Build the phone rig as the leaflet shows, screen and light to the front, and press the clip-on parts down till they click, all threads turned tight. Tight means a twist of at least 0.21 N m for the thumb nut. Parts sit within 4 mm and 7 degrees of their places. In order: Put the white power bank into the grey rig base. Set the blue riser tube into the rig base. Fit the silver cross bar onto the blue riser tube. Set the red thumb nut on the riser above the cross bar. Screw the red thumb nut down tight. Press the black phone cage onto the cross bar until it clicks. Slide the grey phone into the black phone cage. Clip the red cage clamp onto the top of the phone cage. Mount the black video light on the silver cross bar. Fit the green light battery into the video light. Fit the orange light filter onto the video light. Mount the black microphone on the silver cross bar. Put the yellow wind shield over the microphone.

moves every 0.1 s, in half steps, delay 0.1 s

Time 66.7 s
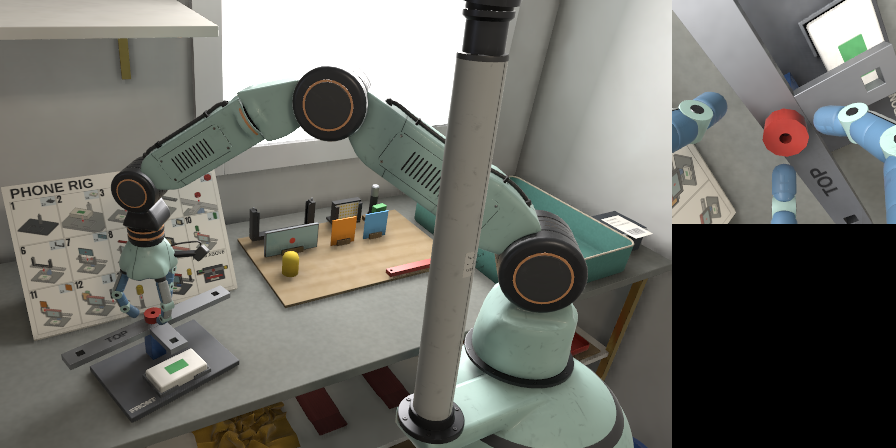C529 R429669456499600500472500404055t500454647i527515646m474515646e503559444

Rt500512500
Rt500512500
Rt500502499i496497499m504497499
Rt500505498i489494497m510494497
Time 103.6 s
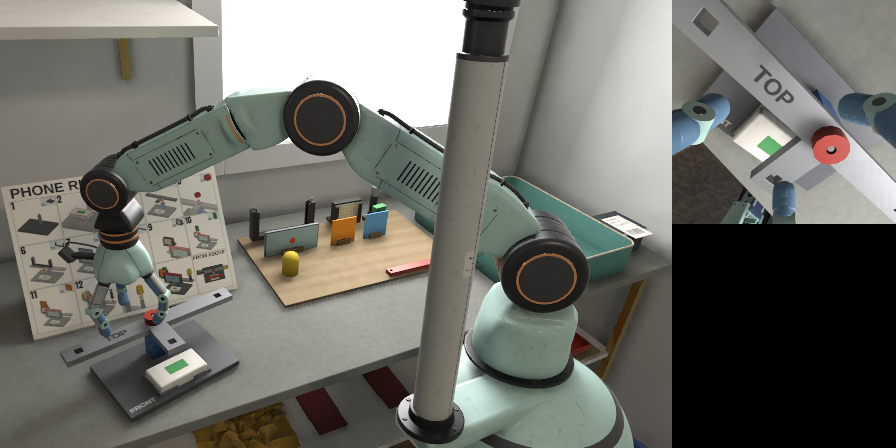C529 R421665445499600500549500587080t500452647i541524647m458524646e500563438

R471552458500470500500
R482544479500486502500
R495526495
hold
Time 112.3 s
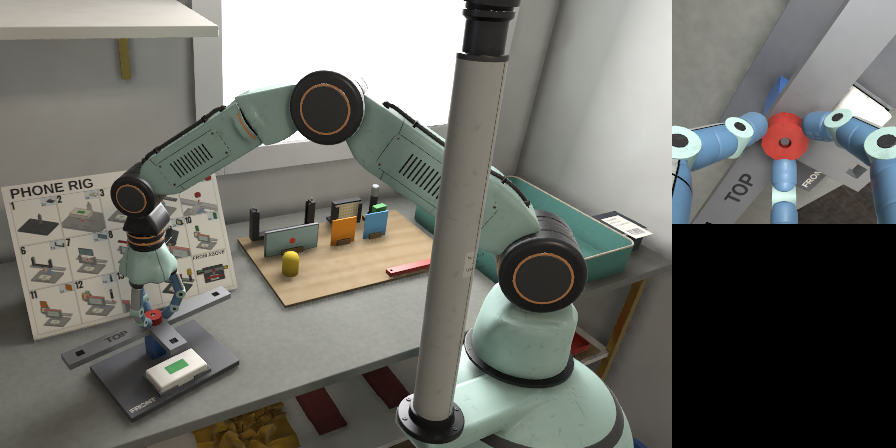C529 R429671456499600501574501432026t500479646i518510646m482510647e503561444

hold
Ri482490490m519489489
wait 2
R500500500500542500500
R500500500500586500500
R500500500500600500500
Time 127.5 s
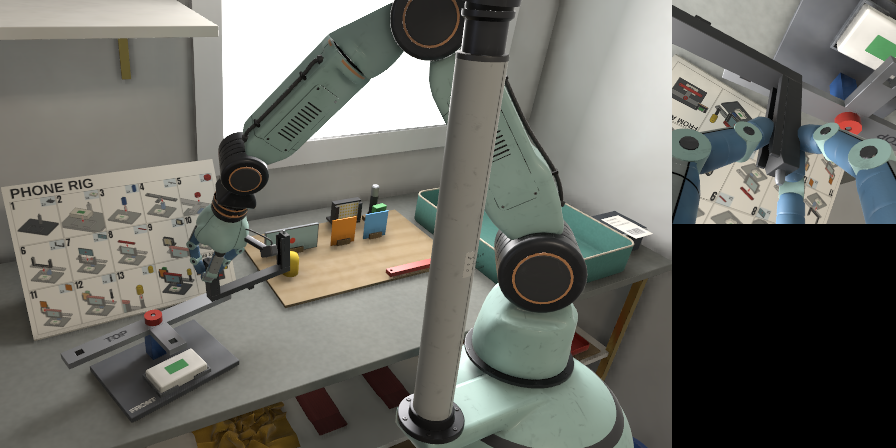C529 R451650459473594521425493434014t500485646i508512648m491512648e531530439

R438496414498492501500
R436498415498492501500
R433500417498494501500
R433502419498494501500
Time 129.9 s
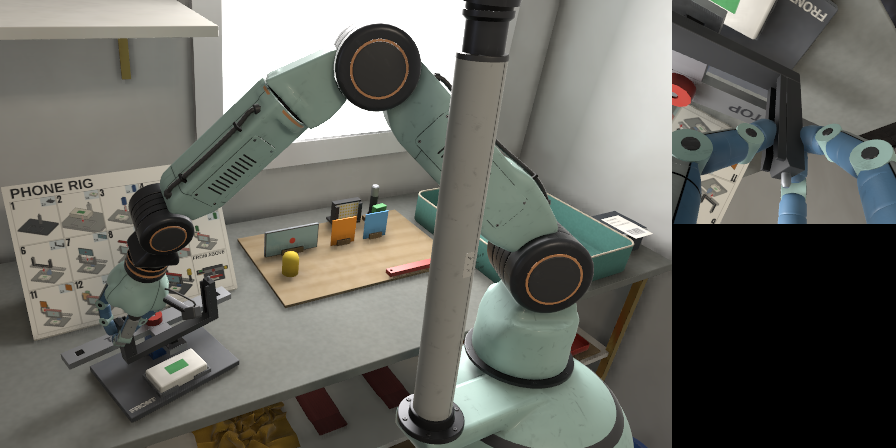C529 R426657428466593516432487428015t500487645i508514648m491514648e514542426

R503484503
R501482502
R500482500
hold
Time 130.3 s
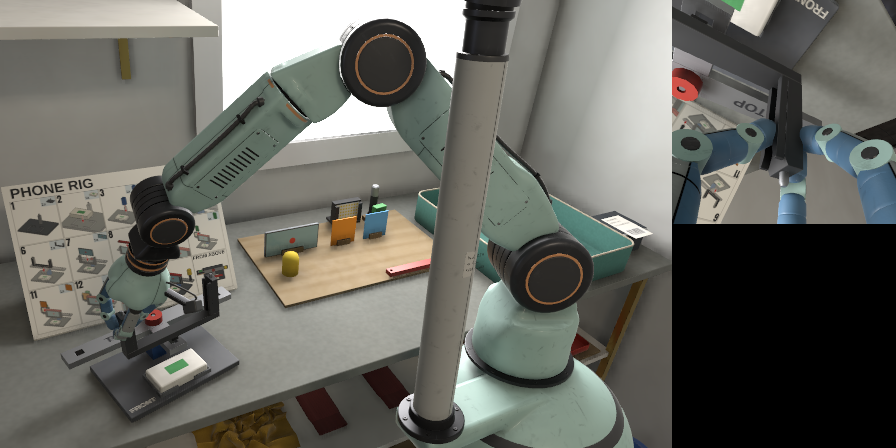C529 R427654428466593516432487428014t500487645i508514648m491514648e516540426

hold
hold
R501502502497498503500
R503506503494496507500
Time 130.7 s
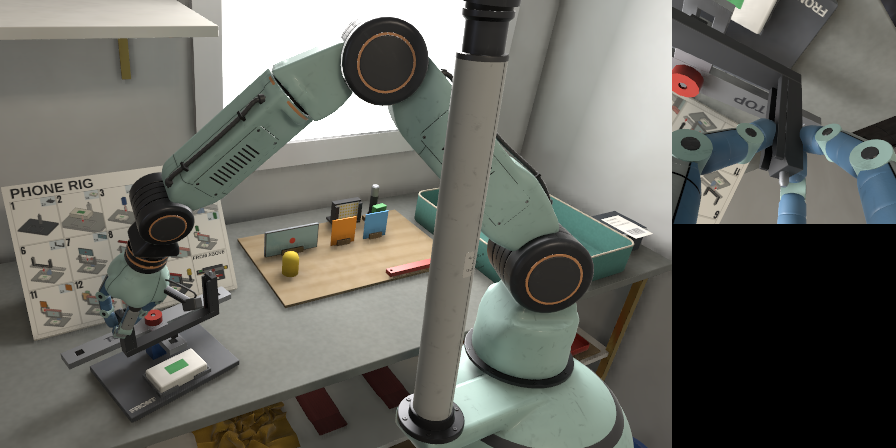C529 R427654428465592515432486428014t500487645i508514648m491514648e516540426

R504508501
R502510500
R500512500
R500512500
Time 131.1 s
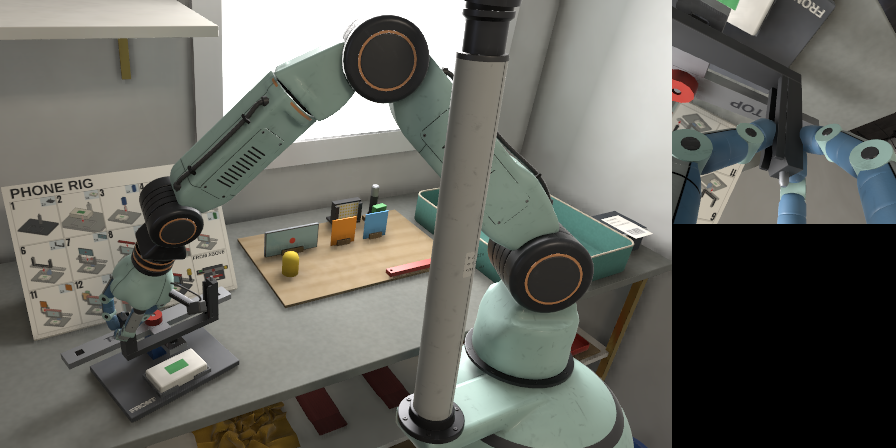C529 R427656428463592513433483427014t500487645i508514648m491514648e516540427

R500510500
R502510500500500500500
hold
hold
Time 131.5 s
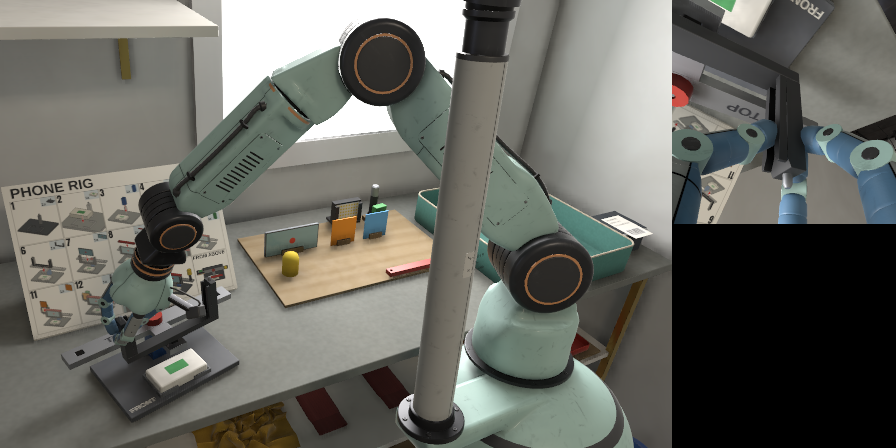C529 R427657428462592513434483427015t500488645i508515648m491515648e516541427

Rt500491503
Rt500486504
R501502502t500483504
R501494502t500488503
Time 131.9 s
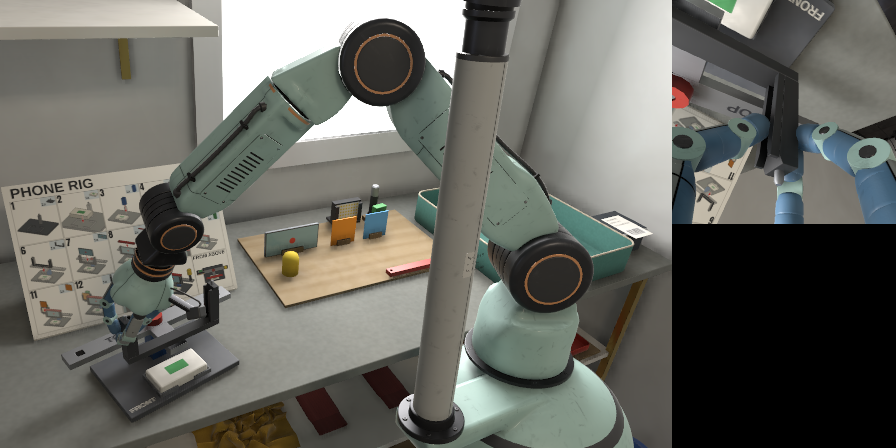C529 R427657428462592513434483427018t500476648i508510647m491510648e516541427

R503486503t500501500
R503482503t500509498
R503484503
R501490502t500509497
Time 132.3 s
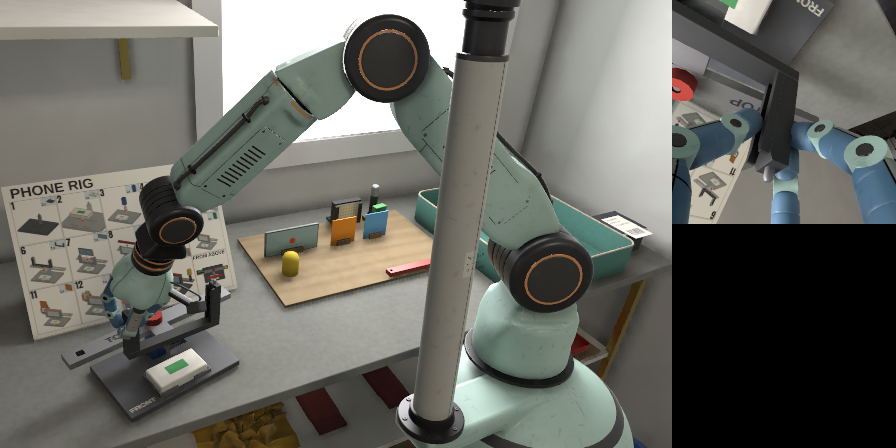C529 R427654429463592513434483427015t500476649i508507647m491506647e517539427

Rt500515495
Rt500519493
Rt500520492
R499500498t500520490
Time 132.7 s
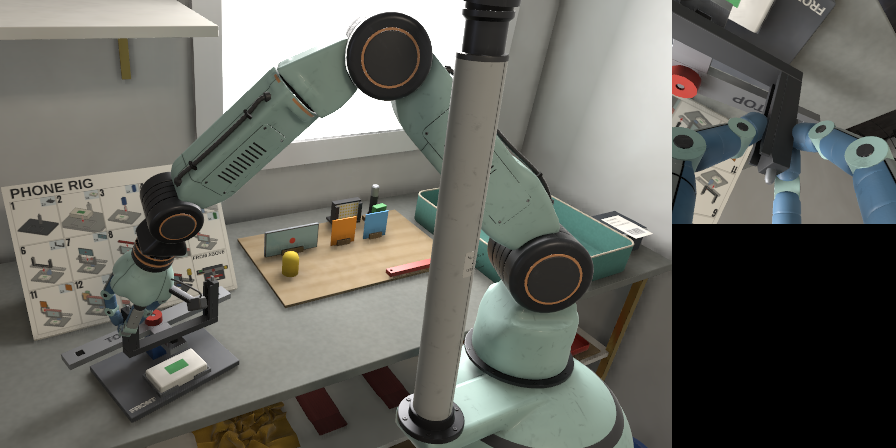C529 R427654429463592513433483427013t500482647i508510647m491510648e517539427

R495506497502502499500t500520489
R490510498505504497500
R492508498
R498506500
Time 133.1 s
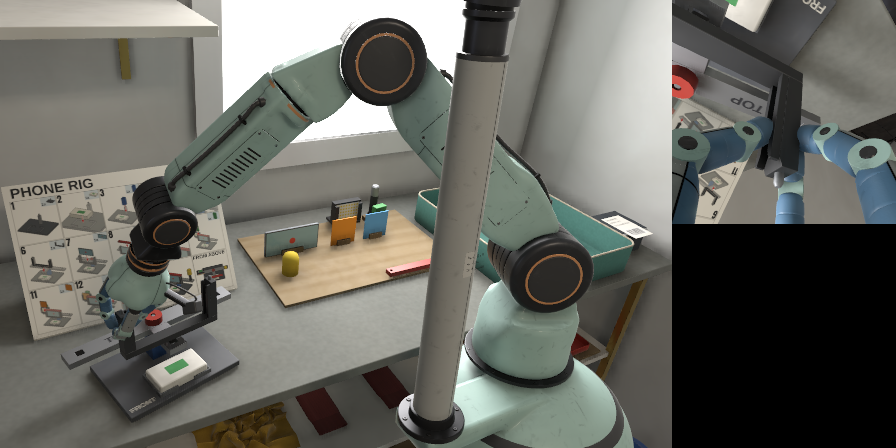C529 R426655428464592516432486428014t500485646i507512647m491512648e515541426

R500508500
R500510500
R500510500
R500510500t500496502
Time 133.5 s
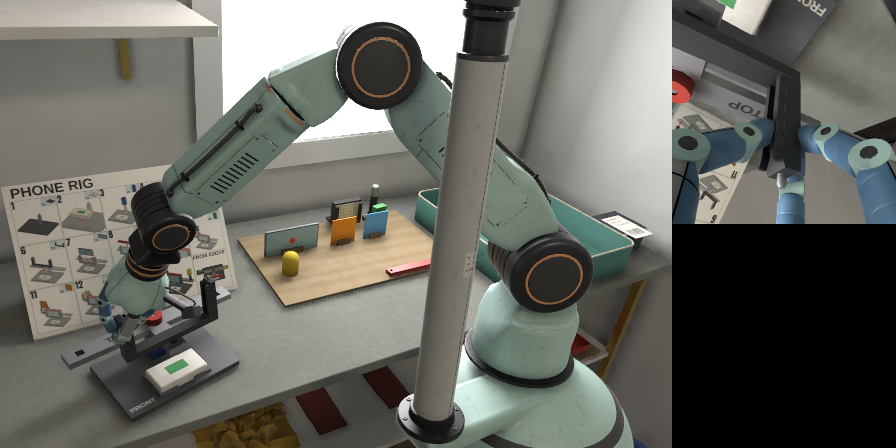C529 R426657428464592516432486428014t500485645i508512648m491513648e515542426

R500510500t500494503
R500508500t500493503
hold
Rt500500499
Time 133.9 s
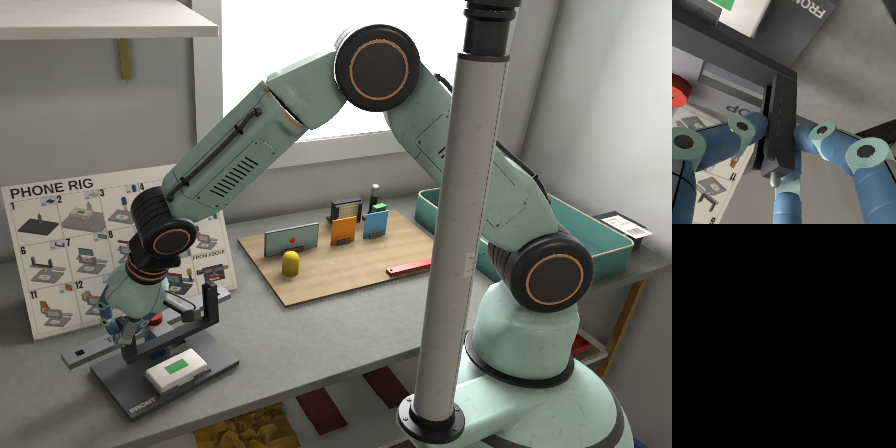C529 R426658428464592516432486428015t500478649i507509647m490509648e514542426

Rt500505497i502496500m502496499
hold
Rt500504499i502497500m501497499
R500502500t500501501i500499500m500499500
R498498500t500498501i501500500m499500500
Rt500496500i503501500m497502500
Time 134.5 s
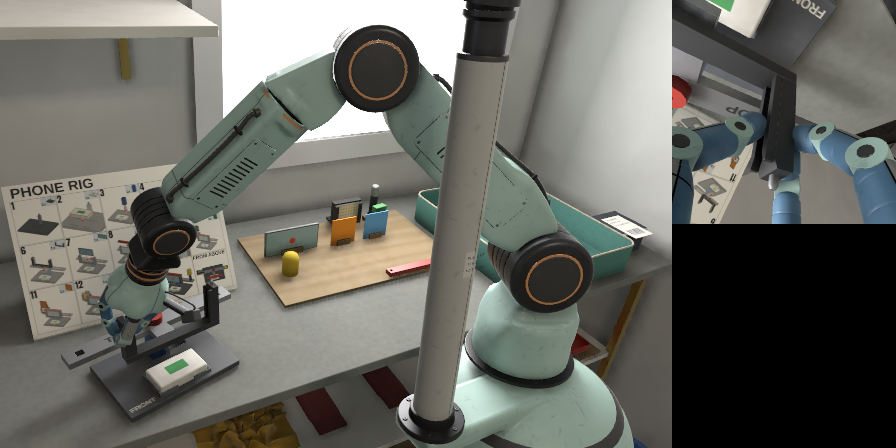C529 R426658428464592516432486428015t500478648i507509647m490509648e514542426

R500500500t500494500i505502500m495503500
Rt500484498i521509499m483508499
Ri521508500m482508499
Rt500494499
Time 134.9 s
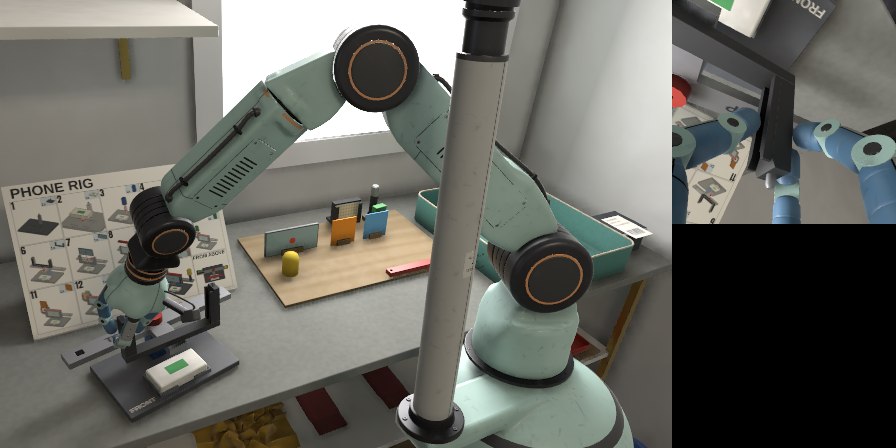C529 R426658428464592516432486428035t500467648i517513646m482513647e514542426

Rt500501500
Rt500504500i503500500m497501500
hold
R500494500t500506500i496497500m504497500
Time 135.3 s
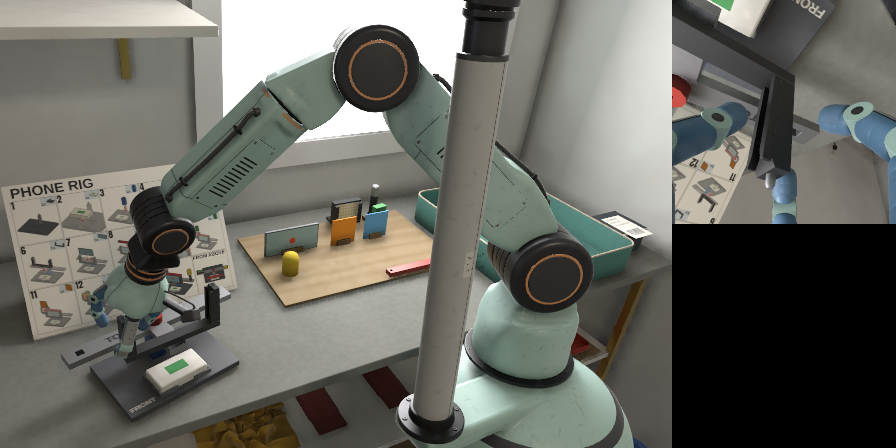C529 R426658428464592516432486428053t500465647i529517646m471517647e514542426

R500466500
R502434500t500505500m505497500
R512416509499500498500t500506500i496498500m505497500
R522424520497500495500t500506500i496498500m505497500
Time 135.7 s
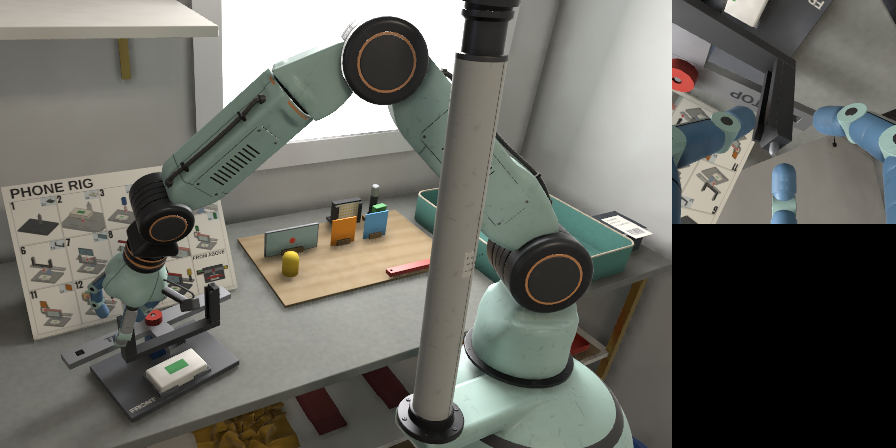C529 R426648428464592516432486428042t500471647i526515646m475515647e520537427

R530478532494500490500t500506500i496498500m505497500
R533532536492498482500t500506500i496498500m505497500
R520540527489498475500t500506500i496497500m505497500
R509526514489500469500t500506500i496497500m505497500
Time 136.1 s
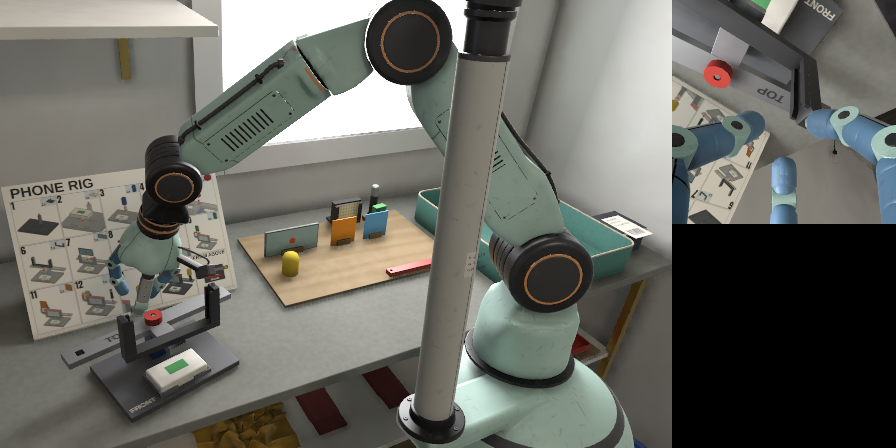C529 R433646435473596511431489428030t500479647i521513646m480511647e521536431

R509524512487498468500t500506500i496497500m505497500
R513534515486498472500t500506500i496498500m505497500
R523556526490500479500t500506500i496498500m505497500
R529572534495500486500t500505500i496498500m505497500
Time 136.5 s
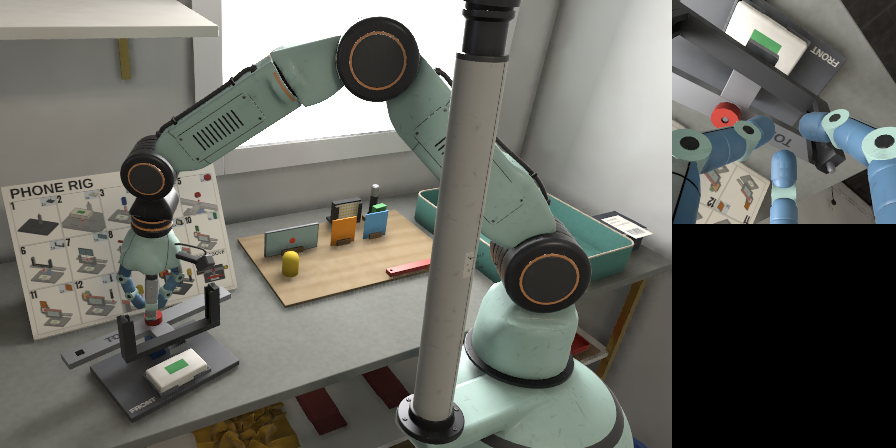C529 R435652437492600502430496428019t500485647i517510647m485509647e515542434

R526566529i496498500m505497500
R516550518499500498500i496498500
R509526506i496498500
R501508502i496497500
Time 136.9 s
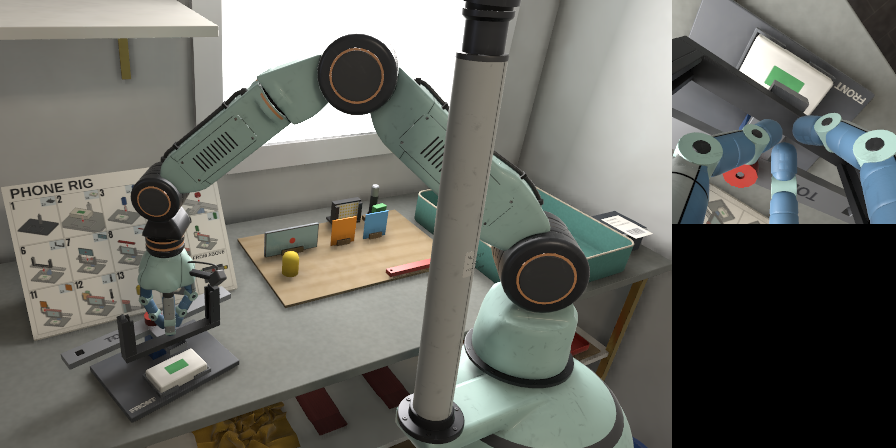C529 R441666443499600499430499428007t500490647i512507647m491505647e510548438

Rt500503499i497498499m504498498
R500500500t500501500i497498500m500500499
hold
R500508500t500499500
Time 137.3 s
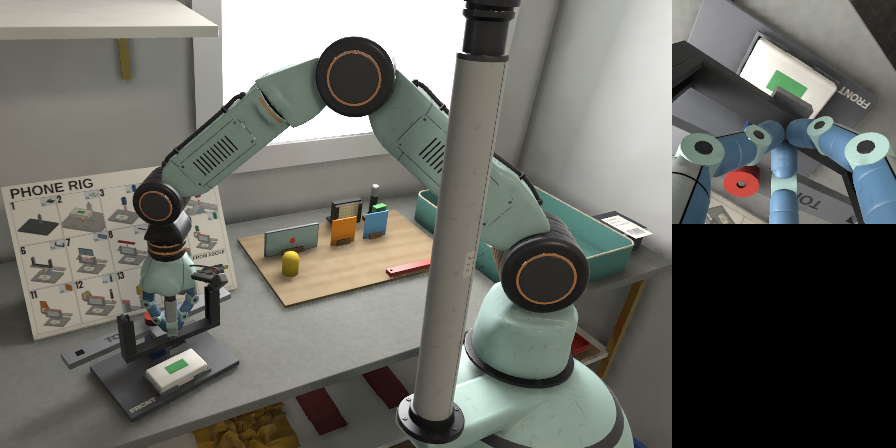C529 R441666443499600500430499428002t500491647i509505646m493504646e510548438

R502514500500500498500
R502514500
R500508500
hold
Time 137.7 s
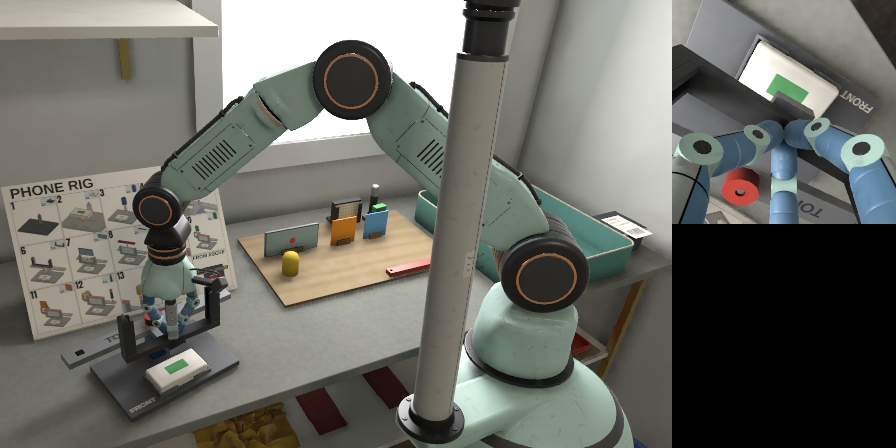C529 R441668443500600500430499428003t500491646i508504647m492505646e509549438

hold
Ri501501500
R500510502
R500516502
R498520500t500499501m500499501
R498522500m500499500
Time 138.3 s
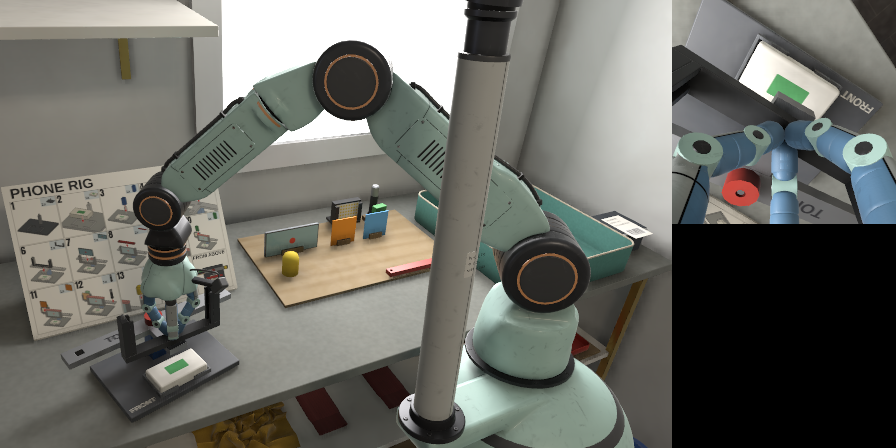C529 R441668443499600500430499428003t500491646i508505646m492505646e509550438

Rt500504498i495497497m505497497
R500524500500498500500t500507496i490494494m509494494
Rt500509496i488493493m511493493
Rt500511495i486491491m514492491
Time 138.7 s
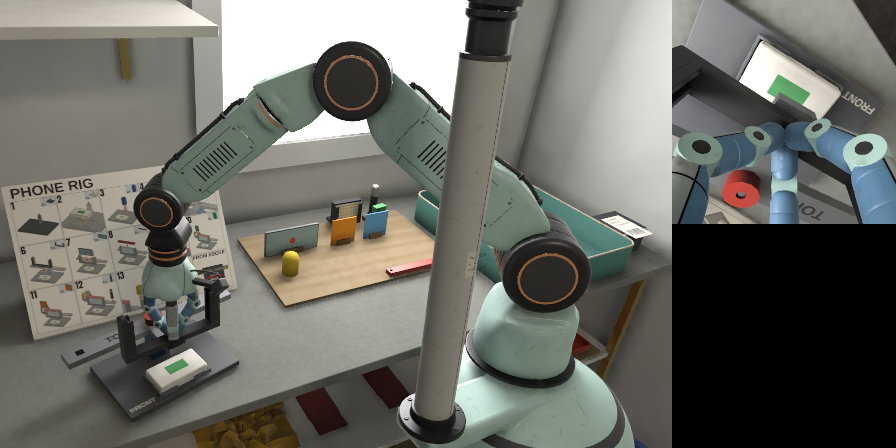C529 R442669443499600500430500428000t500493645i506504645m494504645e509550438

Rt500514492i481489487m518489487
Rt500514492i481489486m519489486
Ri482489487m518489487
R497506497t500511494i485491489m515491489
R495484497498502500500t500503498i494496496m506496496
R497476497t500495501i504502501m497502501
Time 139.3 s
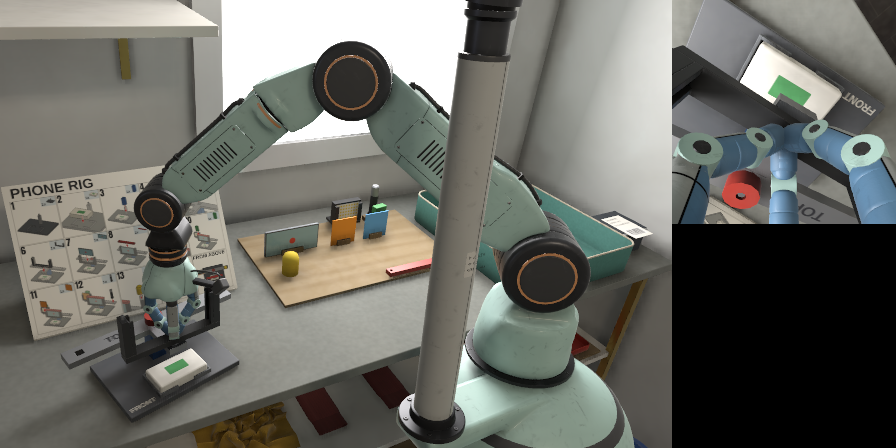C529 R441668443500600500430500428000t500493644i506503644m494503644e509549438

R500482500t500493502i506504502m494504502
hold
hold
R500496500t500497501i503502501m497502501
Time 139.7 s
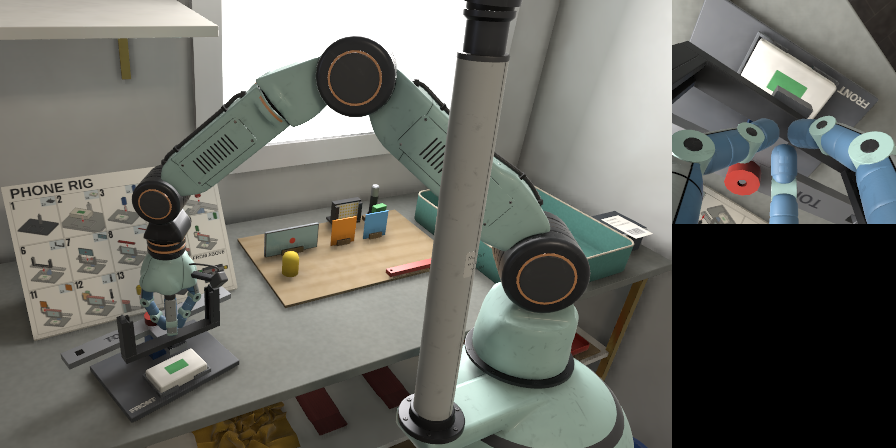C529 R441666443499600500430499429010t500487646i511507646m489507646e510548438

R501466506500502502500t500490501i509505501m491505501
R504436517501506506500t500491500
R510426552503518515500t500493500
R514432588503532523500
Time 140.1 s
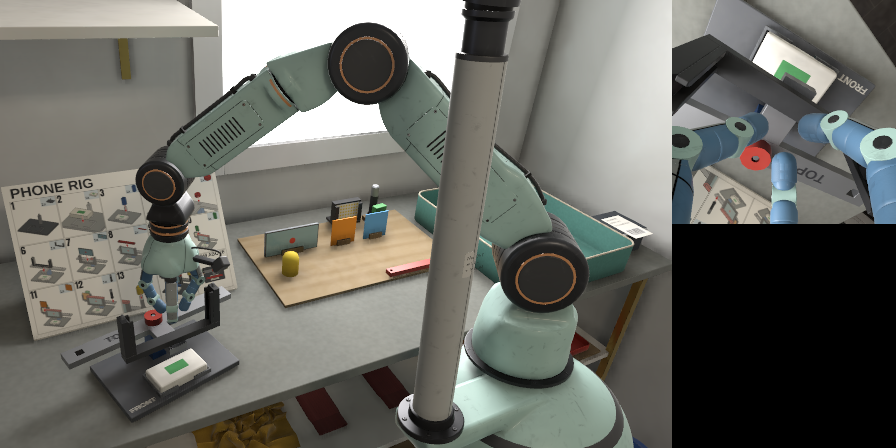C529 R441656446495600500427497431026t500478647i518511647m482511647e514544439

R517452611503542530500
R519472620505548532500
R523484620503552530500
R527490621499556522500
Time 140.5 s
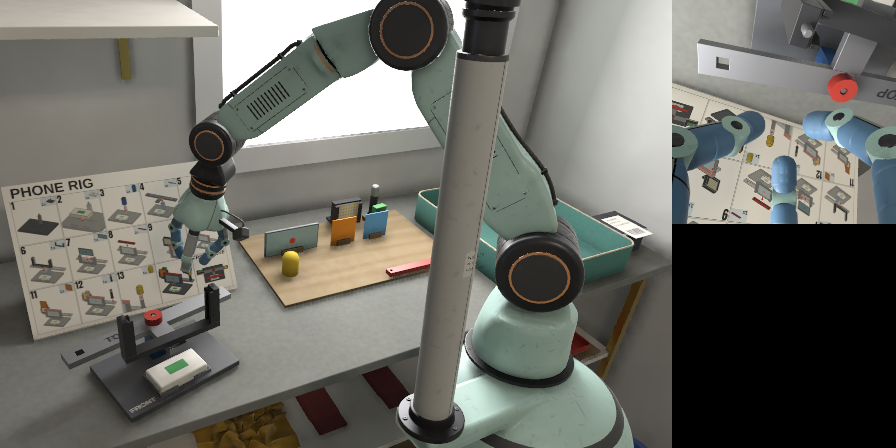C529 R446646474473596509410478463030t500477647i520512647m480512647e530533448

R531498624494560515500
R534504627492562508500
R537510624492560506500
R544518621492560506500
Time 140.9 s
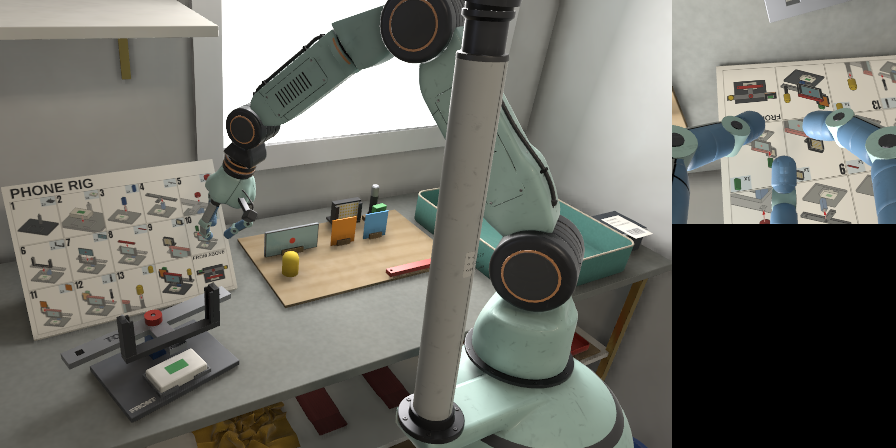C529 R454647502470594517405469508030t500477647i520512647m480512647e533534457

R550526619492560508500
R554532613490560506500
R556536610487558501500
R559542608483556494500
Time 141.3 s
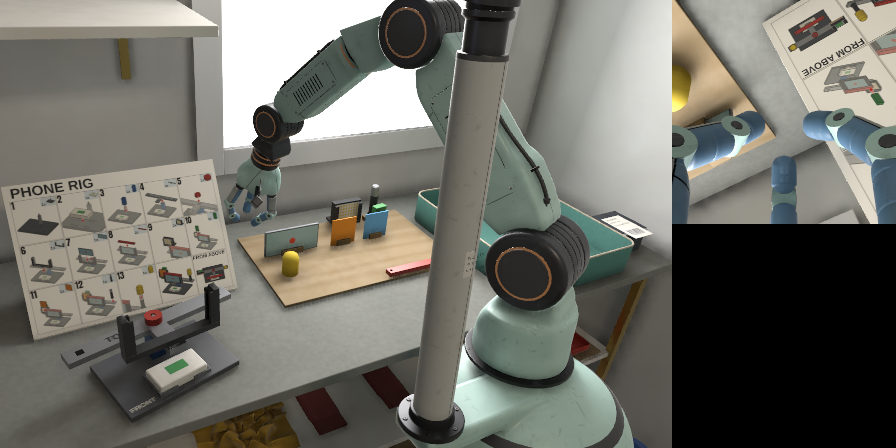C529 R464652525474594521418467546030t500477647i520512647m480512647e534538466

R562544605478552489500
R562548603475548484500
R558548594475542482500
R551546580477534482500
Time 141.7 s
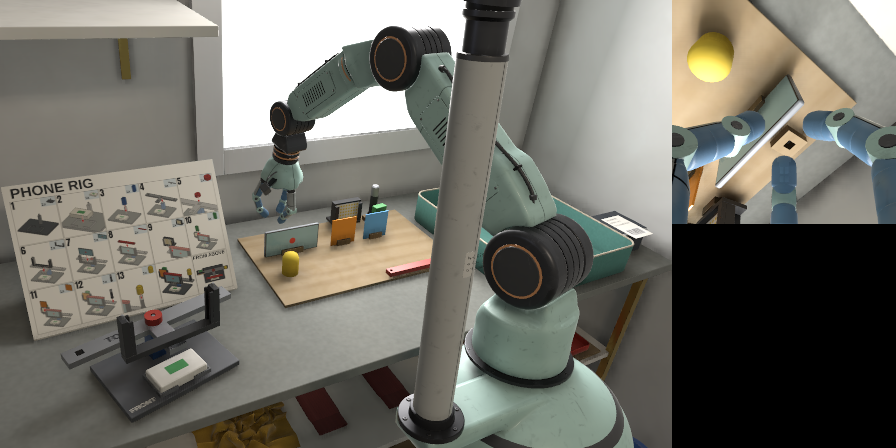C529 R480664549492599509442488581030t500477647i520512647m480512647e533556486

R536540556485524486500
R523534534492514492500
R509520514497506497500
R503508505
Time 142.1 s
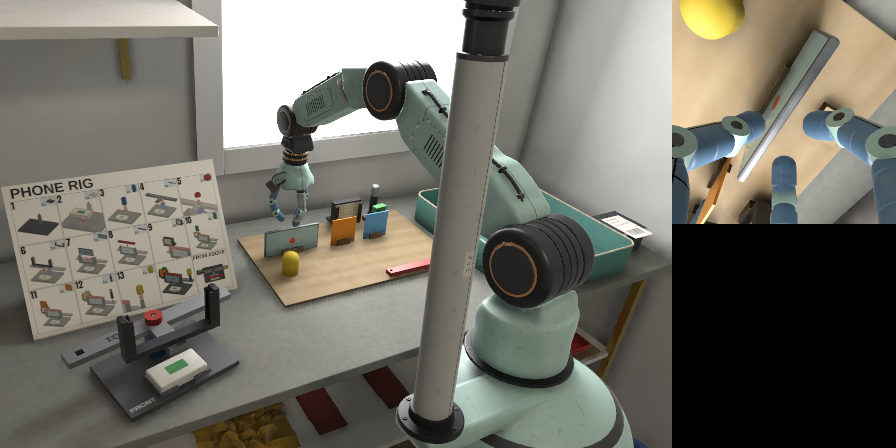C529 R486671557499600500453499588030t500477647i520512647m480512647e533568494

hold
R500500500500500498500
hold
R498500500500500500500
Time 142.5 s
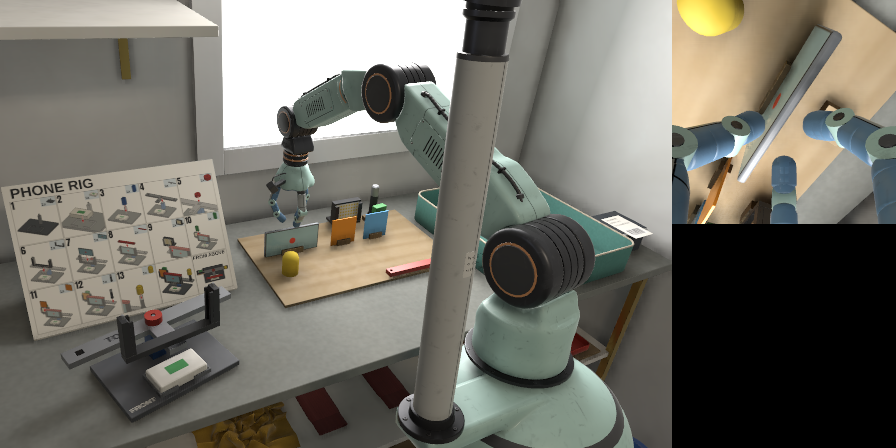C529 R487671558500600500453499588030t500477647i520512647m480512647e533568494

R500504500
R500522500
R500542500
R498544501
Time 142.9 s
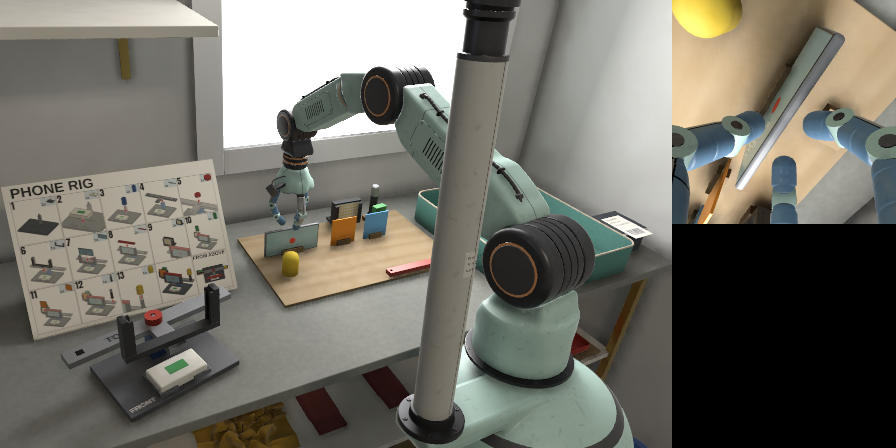C529 R487675557499600500453499588030t500477647i520512647m480512647e532570494

R498532501
R500518500
hold
hold
